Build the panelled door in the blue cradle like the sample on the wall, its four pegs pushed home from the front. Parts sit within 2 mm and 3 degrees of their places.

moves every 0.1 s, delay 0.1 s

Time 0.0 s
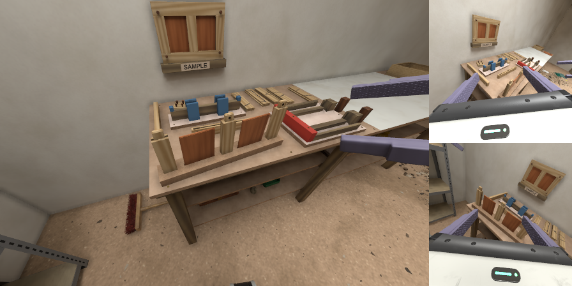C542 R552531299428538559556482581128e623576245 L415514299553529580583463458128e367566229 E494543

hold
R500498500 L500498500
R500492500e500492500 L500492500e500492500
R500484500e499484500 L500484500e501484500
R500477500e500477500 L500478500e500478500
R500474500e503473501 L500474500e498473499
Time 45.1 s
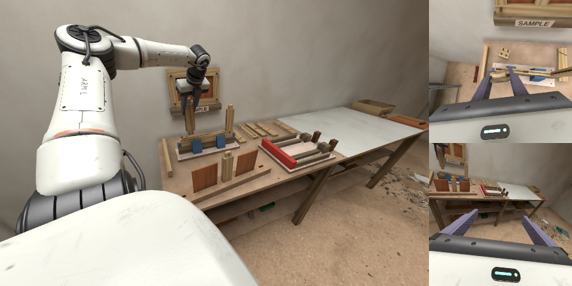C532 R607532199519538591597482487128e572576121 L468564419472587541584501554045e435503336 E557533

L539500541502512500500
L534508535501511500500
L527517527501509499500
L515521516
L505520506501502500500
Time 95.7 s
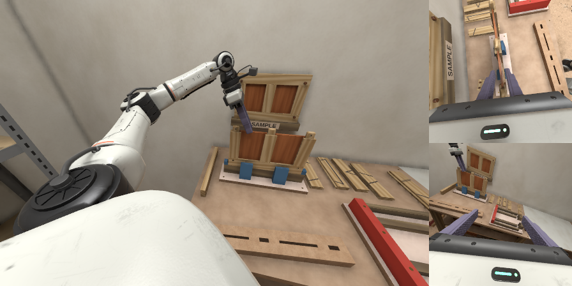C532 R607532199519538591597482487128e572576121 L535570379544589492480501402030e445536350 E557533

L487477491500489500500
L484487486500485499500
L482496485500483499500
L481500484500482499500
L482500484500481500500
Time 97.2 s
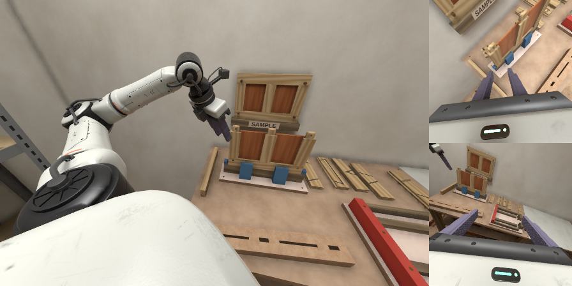C532 R607532199519538591598482487128e572576121 L508569365536587532564502423042e414540336 E557533

Re500499500 L484537511500481499500e490504492
L485540513500482499500
L485542514500482499500
L485543515500481500500
L485542515501481500500
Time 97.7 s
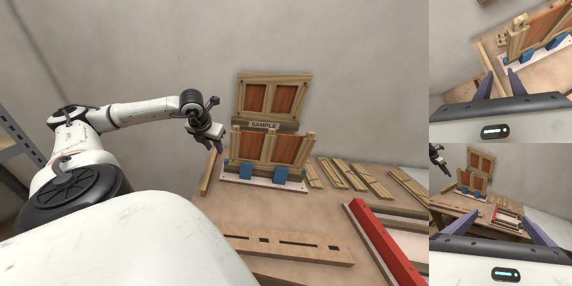C532 R607532199519538591597482487128e572576121 L499589371524587543587501450042e409541332 E557533

L486542515501483499500
L490541516500487499500
L495539517500491500500
L499531515
L501522512
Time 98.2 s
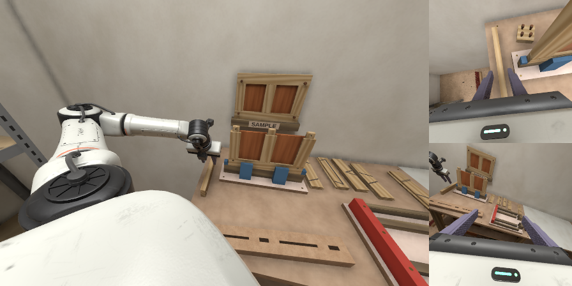C532 R607532199519538591597482487128e572576121 L492612380511587549598500478042e413541335 E557533

L501511507
L501503502
hold
hold
L501507504500500499500
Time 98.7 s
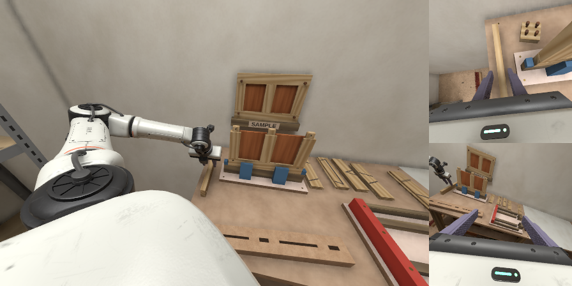C532 R607532199519538591598482487128e572576121 L493620384510587549598500480042e415541337 E557533

L502515508
L503519510
L503519510
L502517510
L502514508
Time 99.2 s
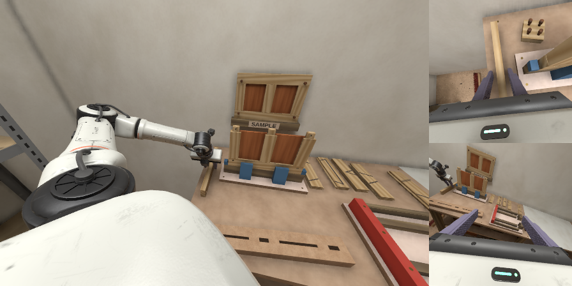C532 R607532199519538591598482487128e572576121 L494628388510587549598500480042e418542339 E557533

L501508505
hold
L500500500
L500500500500500500460
L500500500500500500460
L500500500500500500460
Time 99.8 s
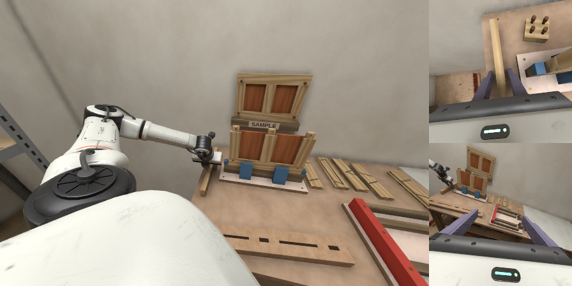C532 R607532199519538591597482487128e572576121 L494632390510587549598500480042e420543340 E557533

hold
L500500500500500500464
hold
L500498500
L500489500
L500479500
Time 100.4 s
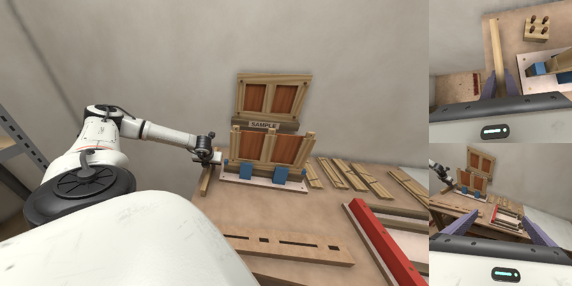C532 R607532199519538591597482487128e572576121 L494631390510587549598500480022e420543340 E557533

L500471500
L500466500
L500457500
L500450500
L501445500e495501497
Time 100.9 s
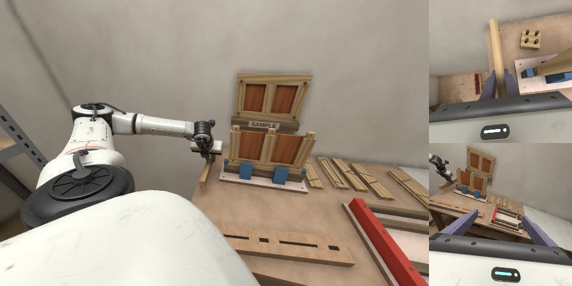C532 R607532199519538591597482487128e572576121 L494615390510587549598500480022e416541338 E557533

L501445500e499502500
L504445499500503500500e503500503
L508445499500505500500e507498505
L512446498501508500500e512498509
L516447497501511500500
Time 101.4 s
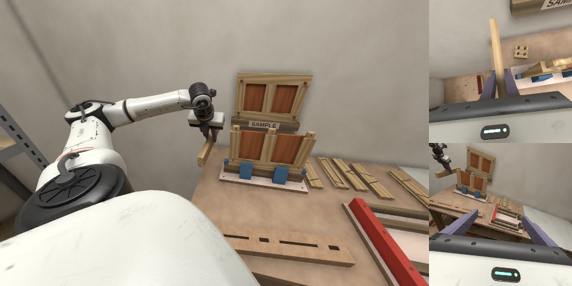C532 R607532199519538591597482487128e572576121 L496585390513587548597499476022e416541338 E557533

L521448497500514500500
L524449496500516500500
L527451495501517500500
L528453494501518500500
L528457494500519500500e528484510
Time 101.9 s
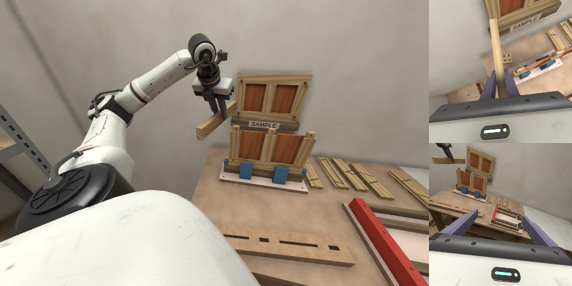C532 R607532199519538591597482487128e572576121 L506559388524587544589500454022e428537344 E557533

L528460494500519500500e527483508
L527464494501519499500e525484506
L527470494501519499500
L528476494501518500500
L528481494501518500500
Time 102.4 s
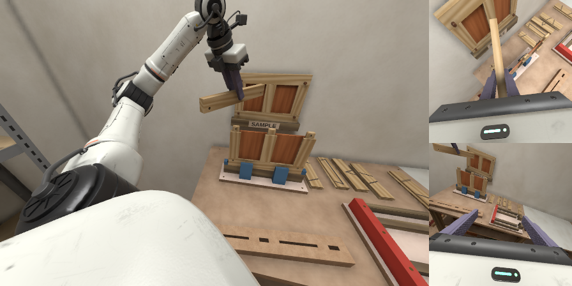C532 R607532199519538591597482487128e572576121 L522536384539587531563500423022e443529349 E557533

L527486493500519500500
L526491493500519499500
L526498493501519499500
L526503494501519500500
L526507493500519500500
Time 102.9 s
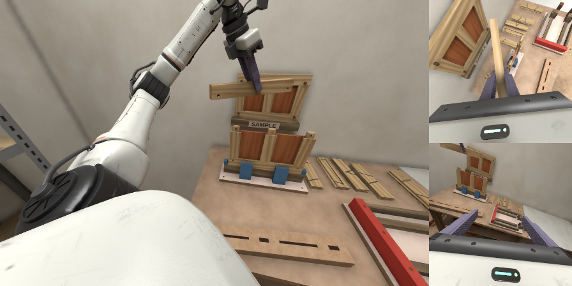C532 R607532199519538591597482487128e572576121 L537530380548586516532500405022e455524349 E557533

L526510492500518500500
L526512493500518499500
L526514493500519499500
L524519494500518500500
L521526494501516500500
